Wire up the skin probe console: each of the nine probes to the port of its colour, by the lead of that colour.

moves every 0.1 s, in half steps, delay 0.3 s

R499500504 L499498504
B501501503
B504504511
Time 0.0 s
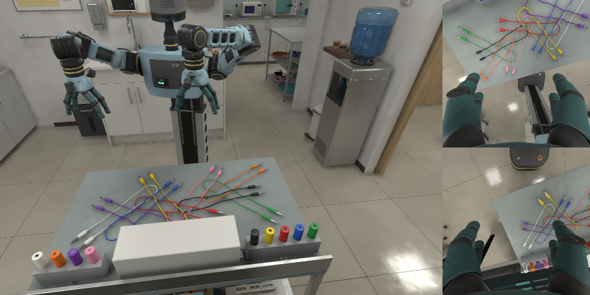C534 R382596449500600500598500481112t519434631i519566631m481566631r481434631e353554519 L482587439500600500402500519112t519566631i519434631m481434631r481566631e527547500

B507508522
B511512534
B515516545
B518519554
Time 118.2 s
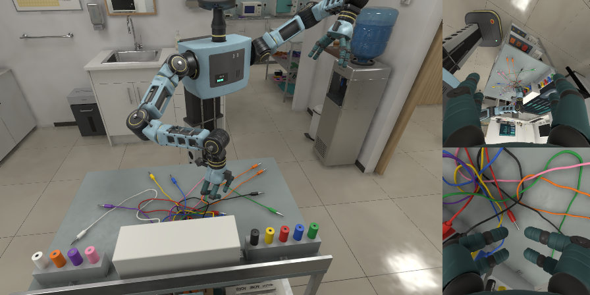C534 R502655409501600495543504590020t519482609i519518609m481519609r481481609e432606443 L605562491467591477558500418112t519566631i519434631m481434631r481566631e607535576

R578496645504426501500
R580498644502428502500
R584500642504430501500e593524501
R586502640504432501500e605516502
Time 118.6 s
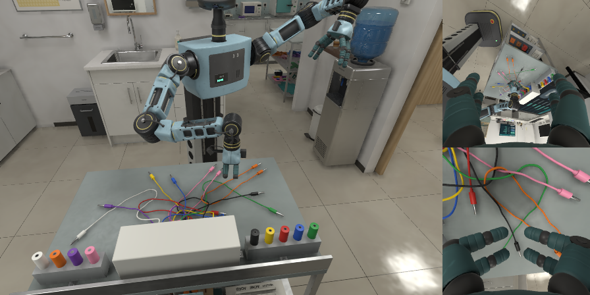C534 R515655433500600496498504600020t519482609i519518609m481519609r481482609e440611443 L605562491467591477558500418112t519566631i519434631m481434631r481566631e607535576

R589508635504434501500e611504501
R587522621504434501500e609496503
R580538600504438501500e599498513
R553550565504454499500
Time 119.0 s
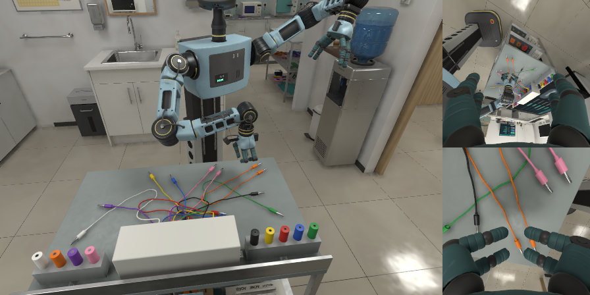C534 R528655454500600498463502593020t519482609i519518609m481519609r481482609e452614443 L605562492467591477558500418112t519566631i519434631m481434631r481566631e607535576

R529554532502472498500
R508542511502488498500
hold
hold
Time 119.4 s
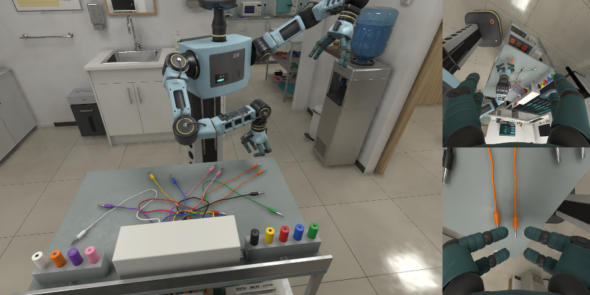C534 R541661469499600499435500576020t519482609i519518609m481519609r481482609e469614444 L606562492467591476558500418112t519566631i519434631m481434631r481566631e607535576

hold
hold
R491514493500502498500
R482530486500506498500
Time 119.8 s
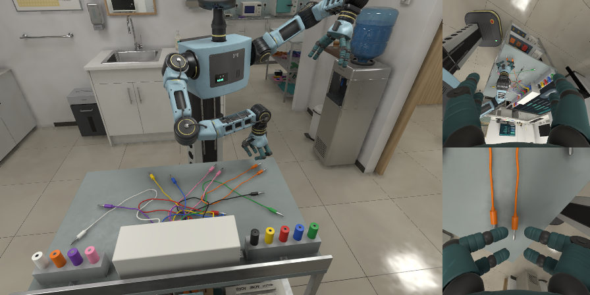C534 R541665470499600500433500574020t519482609i519518609m481519609r481482609e469615446 L605562492467591476558500418112t519566631i519434631m481434631r481566631e607535576

R475550477500508498500
R472562474502510500500
R477560479500508500500
R484552486500506500500
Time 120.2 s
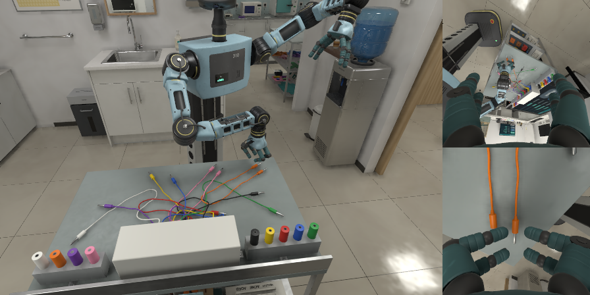C534 R540668469500600500434500575020t519482609i519518609m481519609r481482609e468615446 L605562492467591476558500418112t519566631i519434631m481434631r481566631e607535576

R491538495
R496526499
R496514501
R498506500
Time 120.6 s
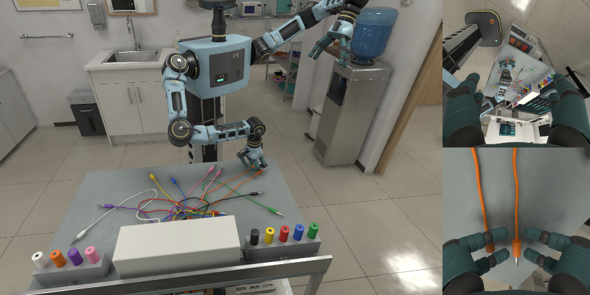C534 R537679465500600500437500578020t519482609i519518609m481519609r481482609e463618447 L605562492467591476558500418112t519566631i519434631m481434631r481566631e607535576

hold
hold
Rt500505500i500495500m500495500r500505500
hold
Rt500505500
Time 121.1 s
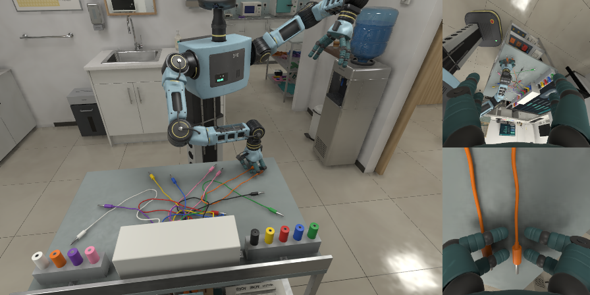C534 R537680465500600500437500578019t519482609i519518609m481518609r481482609e463618447 L605562492467591476558500418112t519566631i519434631m481434631r481566631e607535576

Rt500505500i500495500m500495500r500505500
Rt500504501i500496501m500500501r500500501
Rt500504500i500496500
Rt500505500i500495500r500499500
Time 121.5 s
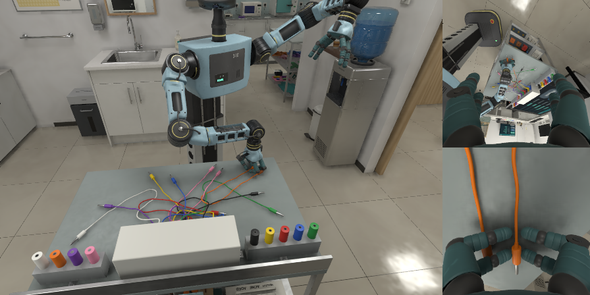C534 R537681465500600500437500578010t519488609i519514609m481514609r481486609e463618447 L605562492467591476558500418112t519566631i519434631m481434631r481566631e607535576

Rt500505500i500495500m500501500
Rt500505500i500495500
Rt500500499i500499500
Rt500507494i500489491m500488492r500511492
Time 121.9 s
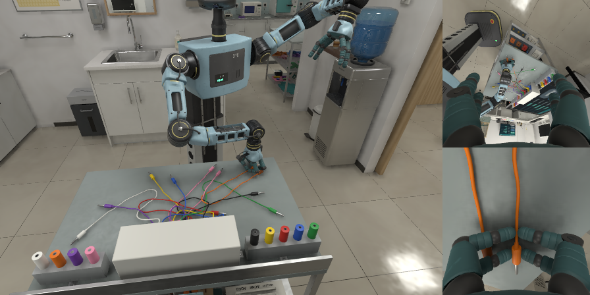C534 R537681465500600500437500578000t519493609i519509609m481514609r481486609e463618447 L605562492467591476558500418112t519566631i519434631m481434631r481566631e607535576

Rt500513487i500481481m500479482r500520482
Rt500517482i500476472m500475474r500524474
Rt500515485i500478475m500477476r500523476
R496500501t500514486i500479476r500522477
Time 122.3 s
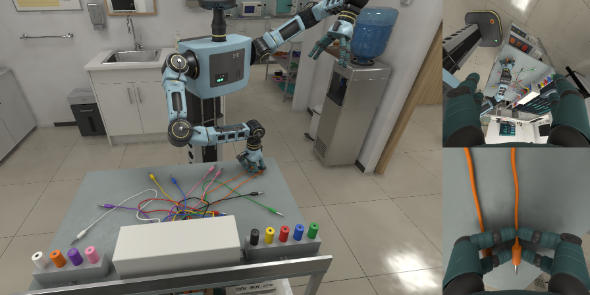C534 R537681465500600500437500578000t519494608i519508608m481512608r481488608e463618447 L605562492467591476558500418112t519566631i519434631m481434631r481566631e607535576

R487498494i500479477
R476492485
R464470473
R459448467
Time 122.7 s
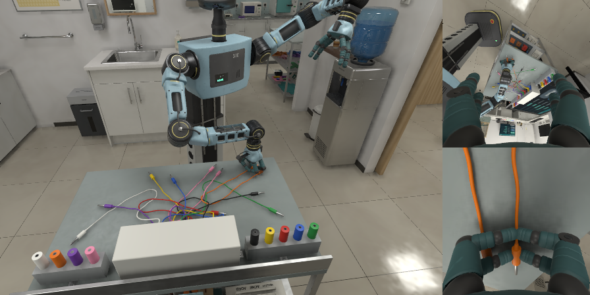C534 R536681465500600500437500578000t519496606i519505607m481511607r481489607e462618447 L605562492467591476558500418112t519566631i519434631m481434631r481566631e607535576

R464436473
R475438483
R487456492
R494476497
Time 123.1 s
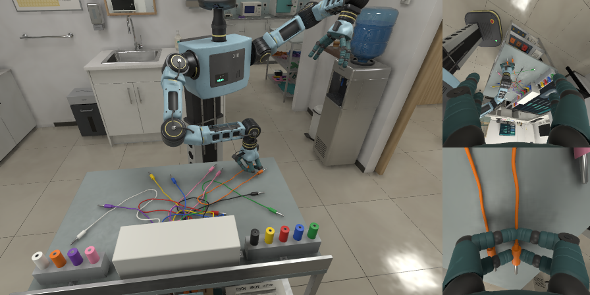C534 R531675460501600500438500578000t519496606i519505607m481511607r481489607e457616444 L605562492467591476558500418112t519566631i519434631m481434631r481566631e607535576

hold
hold
hold
hold
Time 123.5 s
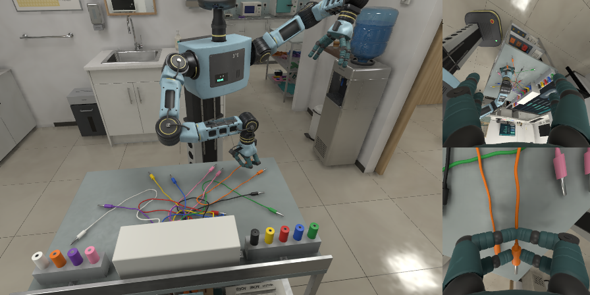C534 R529669459500600500437500578000t519496606i519505607m481511607r481489607e454613442 L605562492467591476558500418112t519566631i519434631m481434631r481566631e607535576

hold
R498500500
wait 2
R498484498500504500500
R495468495500514500500
R485460478500536500500
R472466457500558498500
R456474431498576498500
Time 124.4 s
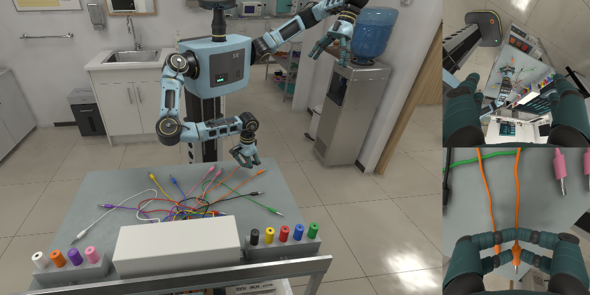C534 R529668459500600500438500578000t519496606i519505607m481511607r481489607e454613442 L605562492467591476558500418112t519566631i519434631m481434631r481566631e607535576

R442482413498584500500
R426486399498588500500
R414488389498590500500
R404490388498588498500
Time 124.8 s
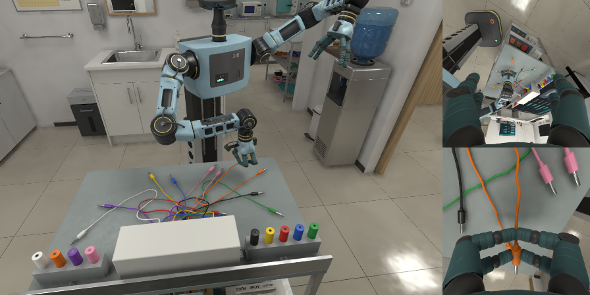C534 R524662451501600499468501595000t519496606i519505607m481511607r481489607e446610441 L605562492467591476558500418112t519566631i519434631m481434631r481566631e607535576

R396492387498584498500
R388492392498580498500
R383494395498576500500
R377494402498572498500
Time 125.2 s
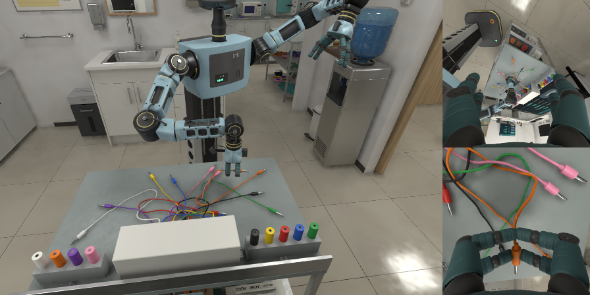C534 R512660434501600499514501599000t519496606i519505607m481511607r481489607e435605441 L605562491467591476558500418112t519566631i519434631m481434631r481566631e607535576

R374496406498570498500
R369496415498566498500
R366496422498564498500
R361498428498562498500
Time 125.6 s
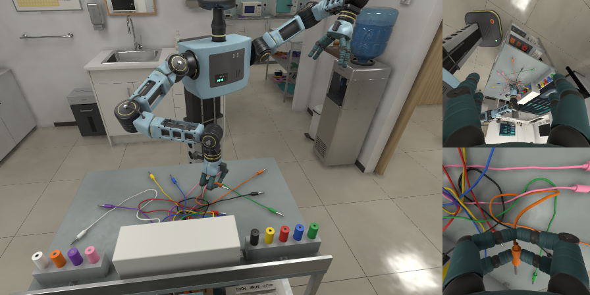C534 R493659416501600498556501583000t519496606i519505607m481511607r481489607e421596443 L605562491467591476558500418112t519566631i519434631m481434631r481566631e607535576

R358502435496560499500
R357506441496558499500
R361514444496556499500
R383526445498552498500
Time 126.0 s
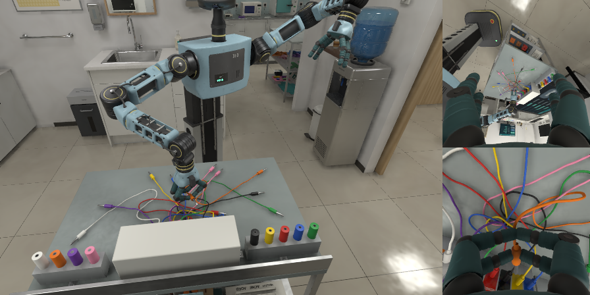C534 R467659401502600497586500551000t519496606i519505607m481511607r481489607e408582449 L605562491467591476558500418112t519566631i519434631m481434631r481566631e607535576

R412536448498544498500
R451538454498528500500
R481534464
R497522480
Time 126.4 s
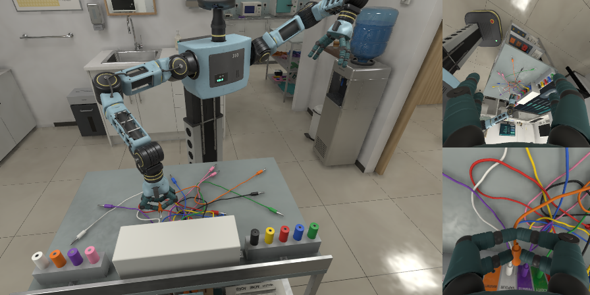C534 R447662392502600495597500525000t519496606i519505607m481511607r481489607e405576451 L605562491467591476558500418112t519566631i519434631m481434631r481566631e607535576

hold
R502502502
hold
hold
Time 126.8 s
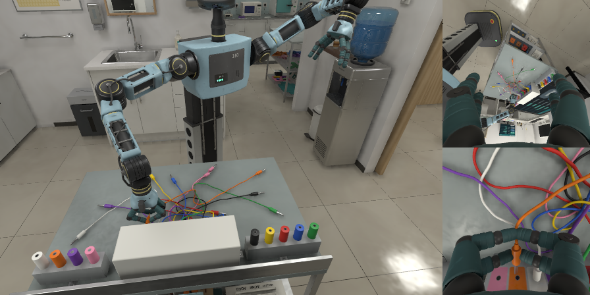C534 R441668384501600494599500512000t519496606i519505607m481511607r481489607e407582450 L605562491467591477558500418112t519566631i519434631m481434631r481566631e607535576

hold
hold
hold
R502496502
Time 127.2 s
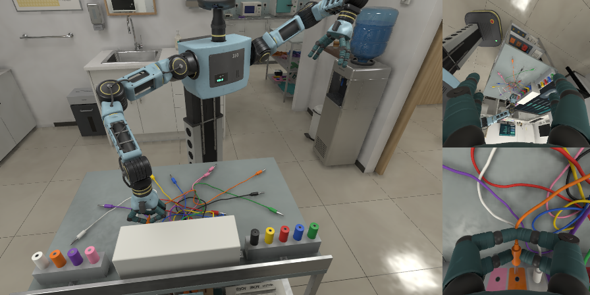C534 R441668384501600494599500513000t519496606i519505607m481511607r481489607e407582449 L605562491467591476558500418112t519566631i519434631m481434631r481566631e607535576

hold
hold
hold
R499496496502498500500
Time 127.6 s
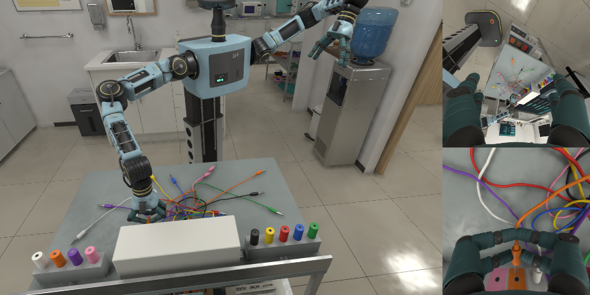C534 R441668384501600494599500513000t519496606i519505607m481511607r481489607e407582449 L605562491467591477558500418112t519566631i519434631m481434631r481566631e607535576

R501496490504496499500
R502496486
R502498486
R502498486
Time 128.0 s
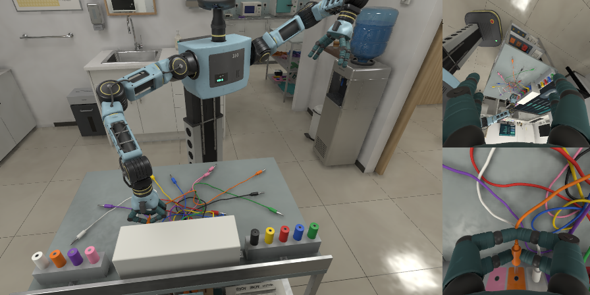C534 R442668384501600494599500513000t519496606i519505607m481511607r481489607e408583449 L605562491467591477558500418112t519566631i519434631m481434631r481566631e607535576

R502498486
R502498486
R502498486
hold
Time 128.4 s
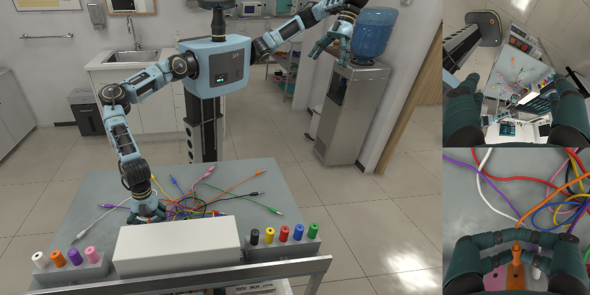C534 R442668381501600496599499514000t519496606i519505607m481511607r481489607e410586448 L605562491467591477558500418112t519566631i519434631m481434631r481566631e607535576

Rt500514487m500478477
hold
hold
hold
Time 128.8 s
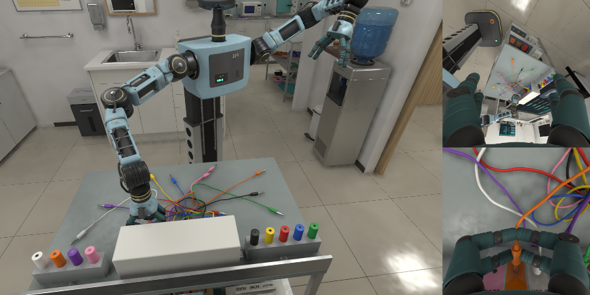C534 R442668378501600496599499514000t519496606i519505607m481511607r481489607e411588447 L605562491467591477558500418112t519566631i519434631m481434631r481566631e607535576

hold
R500498500
R501498494
R502498488
R502498482
R503498477
R502498473
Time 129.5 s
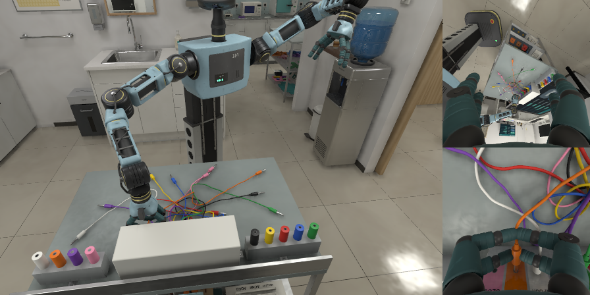C534 R442668378501600496599500514000t519496606i519505607m481511607r481489607e412589447 L605562491467591477558500418112t519566631i519434631m481434631r481566631e607535576

R504498473
R504498473
R504498473
hold
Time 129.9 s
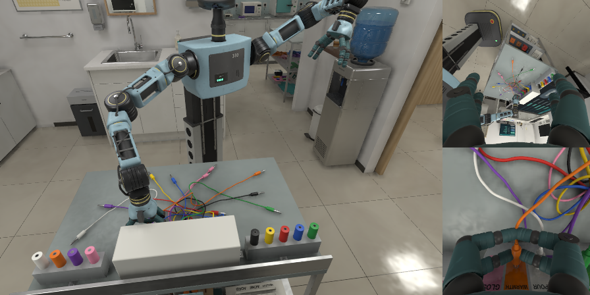C534 R443668375501600496599499514000t519496606i519505607m481511607r481489607e415591445 L605562492467591476558500418112t519566631i519434631m481434631r481566631e607535576

hold
R503498490
hold
hold
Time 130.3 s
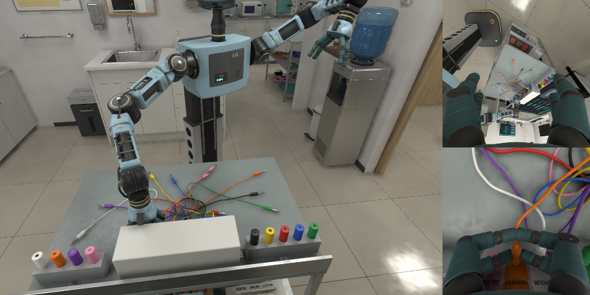C534 R443668373501600496599500514000t519496606i519505607m481511607r481489607e417593444 L605562492467591476558500418112t519566631i519434631m481434631r481566631e607535575

hold
R501498496t500512489i500481480m500480480r500521480
R500498500t500503496i500492491m500488491r500512491
Rt500491501i500507500m500502499r500499499
Rt500486503i500513502m500507502r500493502
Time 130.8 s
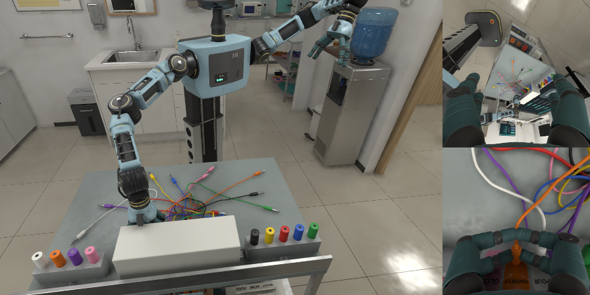C534 R443668372501600495599499514000t519496606i519505607m481511607r481489607e418593444 L605562492467591476558500418112t519566631i519434631m481434631r481566631e607535575

Rt500486503i500513502m500508502r500493502
R502496502i500512502m500507502r500493501
R501480510502494502500t500497501i500504501m500507503r500497501
R504462518500486502500
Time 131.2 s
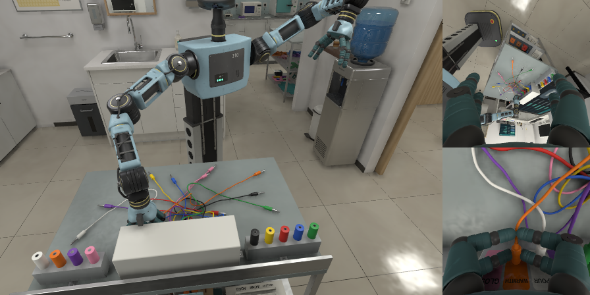C534 R443667372501600495599499514004t519489607i519510607m481513607r481486608e417592444 L605562491467591477558500418112t519566631i519434631m481434631r481566631e607535575

R519448534500464502500t500501500i500498500r500501500
R536446554500440502500m500499500
R555454575500422502500i500499500
R569462591503412504500m500497499
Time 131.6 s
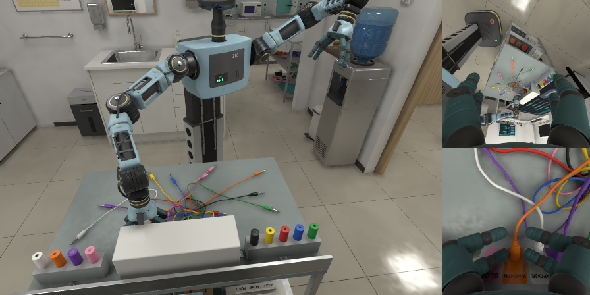C534 R443665373501600496599500517022t519481609i519519609m481520609r481481609e416591445 L605562491467591477558500418112t519566631i519434631m481434631r481566631e607535576

R579472606503410504500
R584480614503408504500
R583486622502408502500
R582490628504408501500
